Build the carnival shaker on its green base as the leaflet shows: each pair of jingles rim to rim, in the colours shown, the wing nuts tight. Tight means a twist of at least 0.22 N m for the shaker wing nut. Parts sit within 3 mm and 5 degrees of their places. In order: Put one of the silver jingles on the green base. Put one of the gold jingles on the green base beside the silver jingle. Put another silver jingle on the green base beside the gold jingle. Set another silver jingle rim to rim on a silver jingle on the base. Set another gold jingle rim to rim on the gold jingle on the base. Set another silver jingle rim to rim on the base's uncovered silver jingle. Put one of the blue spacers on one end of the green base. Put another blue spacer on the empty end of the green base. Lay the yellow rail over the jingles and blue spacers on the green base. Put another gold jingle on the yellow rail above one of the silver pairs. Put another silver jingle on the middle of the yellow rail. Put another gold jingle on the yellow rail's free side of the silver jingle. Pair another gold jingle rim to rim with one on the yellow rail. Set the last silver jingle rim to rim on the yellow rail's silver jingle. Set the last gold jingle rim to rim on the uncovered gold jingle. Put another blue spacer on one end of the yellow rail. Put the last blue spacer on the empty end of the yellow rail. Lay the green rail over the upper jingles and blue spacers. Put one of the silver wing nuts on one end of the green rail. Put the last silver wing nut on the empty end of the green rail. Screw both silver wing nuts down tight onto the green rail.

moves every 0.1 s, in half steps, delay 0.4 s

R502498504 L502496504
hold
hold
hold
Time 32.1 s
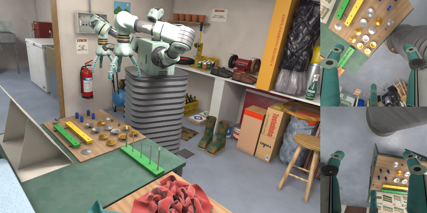C520 R418577609500600500540500408142t500418647i571541647m429541647e393512675 L461563529500600500460500592142t500582647i571459647m429459647e529515518

L500498502
hold
hold
R500498502
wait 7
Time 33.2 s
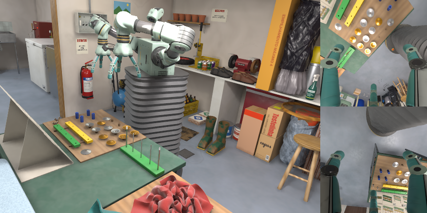C520 R418577609500600500540500408142t500418647i571541647m429541647e393512675 L460563529500600500460500592142t500582647i571459647m429459647e529515518

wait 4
B500502501
B501507505
B502514511
B503522517
B503530522
B504537527
B505543532
B505549536
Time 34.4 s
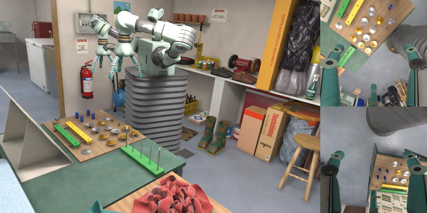C520 R419577607500600500541500409142t500418647i571541647m429541647e394512671 L462562527500600500459500591142t500582647i571459647m429459647e532515516

B505554539
B505558542
B506561545
B506564547
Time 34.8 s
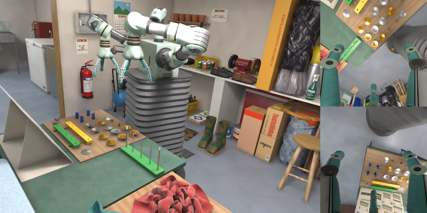C520 R427577586500600500548500412142t500418647i571541647m429541647e397512649 L477563510500600500452500588142t500582647i571459647m429459647e546515505

B506565548
B506566549
B506566549
R500496506 B506565548
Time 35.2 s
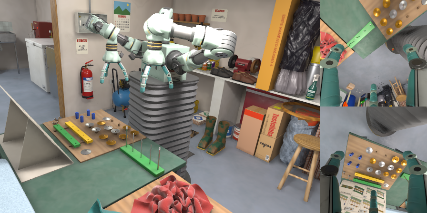C520 R444577556500600500558500418142t500418647i571541647m429541647e406512615 L501563486500600500442500582142t500582647i571459647m429459647e571515489

B505562546
B505559544
B505556541
B505551537
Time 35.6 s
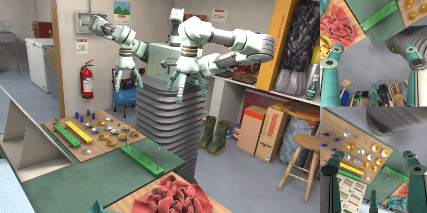C520 R467577523500600500568500427142t500418647i571541647m429541647e422512577 L534563462500600500432500573142t500582647i571459647m429459647e602515475

B505545533
B504539529
B504533525
B503526519
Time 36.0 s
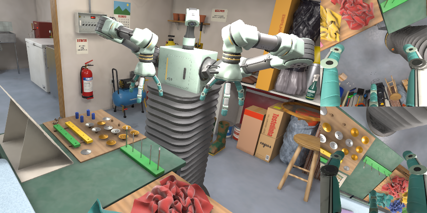C520 R489577499500600500576500435142t500418647i571541647m429541647e440512544 L563563446500600500424499565142t500582647i571459647m429459647e632515465

B502519514
B501511508
hold
hold
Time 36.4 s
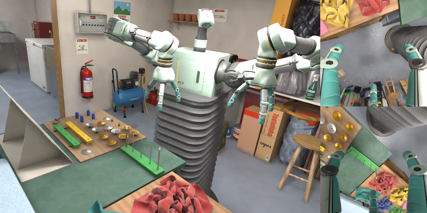C520 R511577480500600500582500443142t500418647i571541647m429541647e455512524 L589563434500600500418499557142t500582647i571459647m429459647e653515461

hold
hold
hold
hold
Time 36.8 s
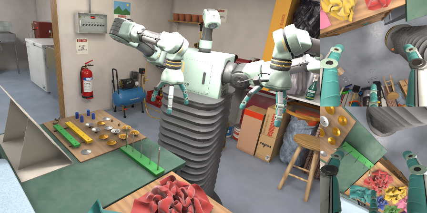C520 R517577475500600500584500445142t500418647i571541647m429541647e460512517 L597563432500600500416499555142t500582647i571459647m429459647e660515460

hold
hold
hold
R498498504 L498496504
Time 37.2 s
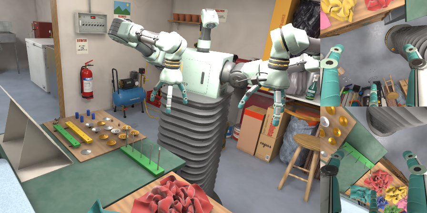C520 R516577476500600500584500445142t500418647i571541647m429541647e460512517 L596563432500600500416500555142t500582647i571459647m429459647e660515460

hold
L506498502500498500500
L508496501500496500500
L512496503500494500500
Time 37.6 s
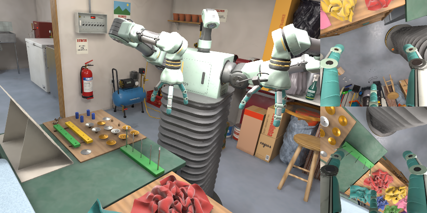C520 R517577476500600500584500445142t500418647i571541647m429541647e460512517 L596563432500600500416500555142t500582647i571459647m429459647e660515460

L514494503498494500500e509500507
L516496505498492500500e511500511
L520494502498490500500e513498513
L524496504498488500500e515502515
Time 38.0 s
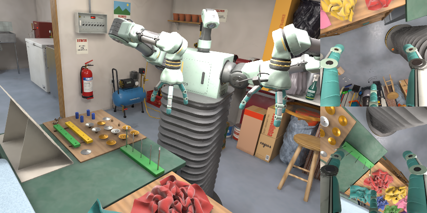C520 R517577476500600500584500445142t500418647i571541647m429541647e460512517 L597563432500600500416500554142t500582647i571459647m429459647e660515461

L528494502498488502500e517502517
L530496504500486502500e519504519
L532496504500484502500e521506518
L535498505500484502500e521510518
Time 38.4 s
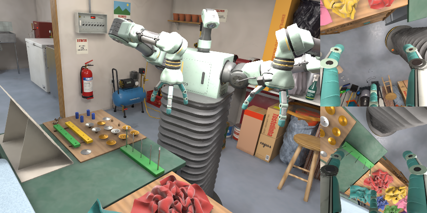C520 R517577476500600500584500445142t500418647i571541647m429541647e460512517 L599562432500600500414500551142t500582647i571459647m429459647e662516462

L536500505500484502500e524512520
L537502507500482502500e526514522
L537504507500482504500e526516522
L537506509502480504500e526520522
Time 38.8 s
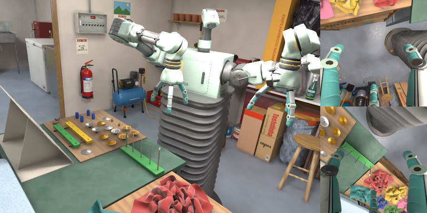C520 R517577476500600500584500445142t500418647i571541647m429541647e460512517 L605562432498600499410499543142t500582647i571459647m429459647e666517466

L535508509502480506500e526524522
L535510511502480506500e526526522
L531512512502482506500e525532518
L529514512504482506500e523532516
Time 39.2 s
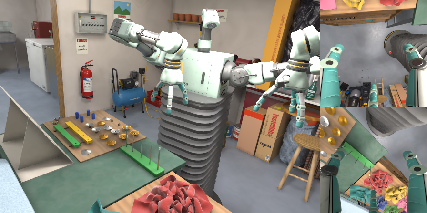C520 R517577476500600500584500445142t500418647i571541647m429541647e460512517 L611563432496600499406497534142t500582647i571459647m429459647e671519470

L525518512507484508500e521536512
L521520510507484508500
L515522511507484508500
L511524511507486508500e512540503
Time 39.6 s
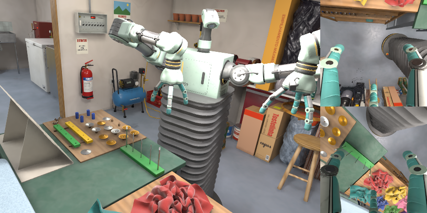C520 R517577476500600500584500445142t500418647i571541647m429541647e460512517 L617565433493600500403493523142t500582647i571459647m429459647e676524474

L507524512507486508500e512546501
L501524510507488508500e508546495
L495524510507490508500e503548490
L491524509507492508500e499544486
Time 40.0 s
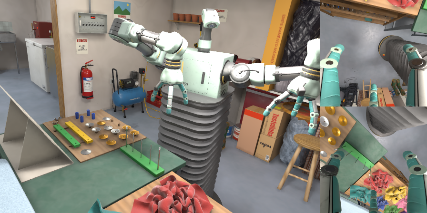C520 R517577476500600500584500445142t500418647i571541647m429541647e460512517 L620569434488599503402487513142t500582647i571459647m429459647e679531476

L486522507506494506500e497544482
L482518505506494506500e492538479
L478516506506496504500e490536475
L476514506506496504500e488532473
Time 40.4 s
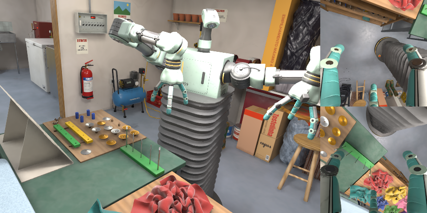C520 R517577476500600500584500445142t500418647i571541647m429541647e460512517 L621573436483598506402482505142t500582647i571459647m429459647e681538476

L474512504506498502500e484526469
L472508502e484520471
L472504502504500500500e482514469
L472500502e480510469
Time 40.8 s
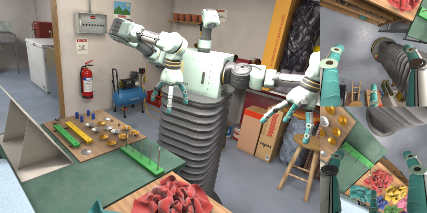C520 R517577476500600500584500445142t500418647i571541647m429541647e460512517 L619576436479597508402479501142t500582647i571459647m429459647e681544474

L472498502502500498500e478508470
L472496500500500496500e478506470
L474494500500498494500e476504468
L476490500498498494500e476502472
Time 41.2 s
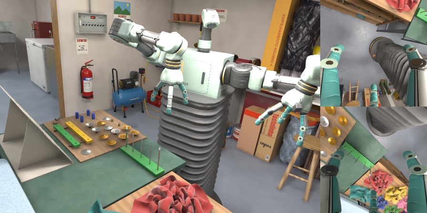C520 R517577476500600500584500445142t500418647i571541647m429541647e460512517 L614579436478597511402478499142t500582647i571459647m429459647e678548470

Re502500498 L480488501497498492500e480486475
Re502500500 L482486501497500492500e480480479
L484484501497498490500e483476483
L486480499495498490500e481470483
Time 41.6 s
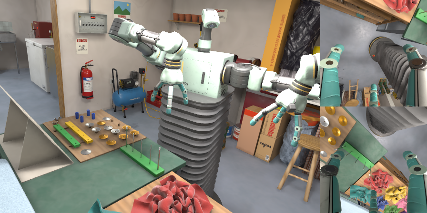C520 R517577476500600500584500445142t500418647i571541647m429541647e460512517 L609579436480597512402480498142t500582647i571459647m429459647e675549465

L488474499495496488500e481468481
L490474499493496488500e483468485
L494478500495496490500e485470489
L496480500493496490500e489472493
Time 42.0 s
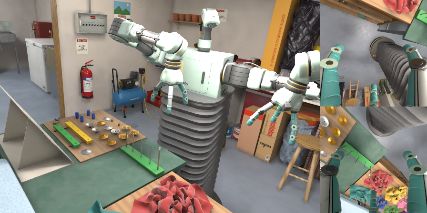C520 R517577476500600500584500445142t500418647i571541647m429541647e460512517 L606578436483598511401483498142t500582647i571459647m429459647e672548462

L500480500493494490500e490470495
L500482500493494490500e490472495
L502482502495494492500e492476497
L502482502495496492500e494478498
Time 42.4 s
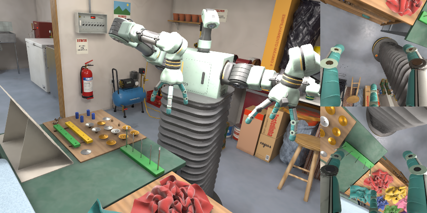C520 R517577476500600500584500445142t500418647i571541647m429541647e460512517 L605575435489599508401489496142t500582647i571459647m429459647e669543459

L504482502496496494500e494482498
L504484502496494494500e496482500
L504486502496494494500e496482500
L504488502e496480502
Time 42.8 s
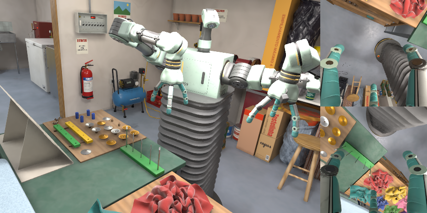C520 R517577476500600500584500445142t500418647i571541647m429541647e460512517 L605572434494600504400494493142t500582647i571459647m429459647e668538459

L504488502498496496500
L504490502498498496500
L502490502
L502492504498498498500
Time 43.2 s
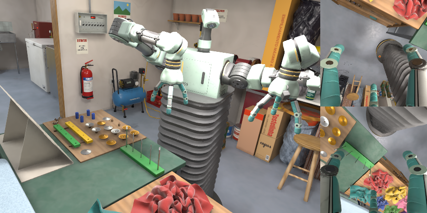C520 R517577476500600500584500445142t500418647i571541647m429541647e460511517 L606570434497600502400498490142t500582647i571459647m429459647e668535459

L500494504
hold
hold
hold
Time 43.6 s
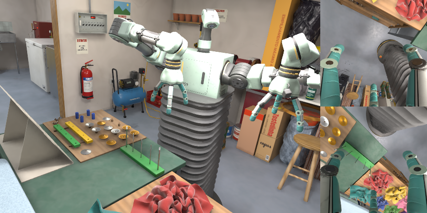C520 R517577476500600500584500445142t500418647i571541647m429541647e460512517 L607568434500600501401500489142t500582647i571459647m429459647e667533460

hold
L498496506
L498494506
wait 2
L500496504
hold
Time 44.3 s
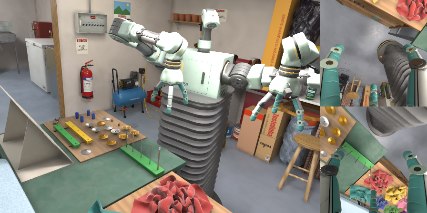C520 R517577476500600500584500445142t500418647i571541647m429541647e460512517 L607568434500600500401500488142t500582647i571459647m429459647e667533460

hold
R493500509500494500500t500506500i495497500m505497500 L500498504t500494500i495503500m505503500
R483504515500484500500t500512500i490494500m510494500 Lt500488500i489506500m511506500
R468508522500472500500t500511500i490494500m510494500 Lt500489500i490506500m510506500
R456512529500464500500t500509499i491495499m509495499 L500496504498502498500t500491500i491505500m509505500
R448514534500458500500t500506500i491495500m509495500 Lt500494500i490506500m510506500
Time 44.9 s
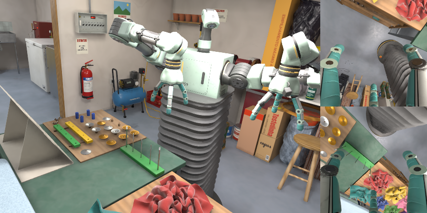C520 R517577476500600500584500445142t500418647i571541647m429541647e460512517 L607568434500600500401500488142t500582647i571459647m429459647e667533460

R447516538500454500500t500505500i490495500m510495500 Lt500495500i490506500m510506500
R447518538500452500500t500506500i490494500m510494500 L498498504500500500500t500495500i491505500m509505500
R445518538500452500500t500507500i490494500m510494500 Lt500493500i490506500m510506500
R445518538500452500500t500508500i490494500m510494500 L500498502t500492500i490506500m510506500
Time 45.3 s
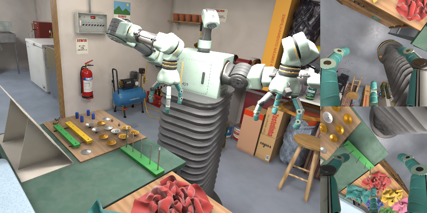C520 R514578478500600500589500454123t500430647i560535647m440535647e456512520 L607568434500600500401500488124t500570647i560465647m440465647e668533460

R445516538500452500500t500508500i490494498m510494498 Lt500492500i490506499m510506499
R445516538500452500500t500508500i490494494m510494494 Lt500492500i490506494m510506494
R445516538500454500500t500508500i490494490m510494490 Lt500491500i490506490m510506490
R445516536500454500500t500508500i495497494m505497494 Lt500491500i489506488m511506488
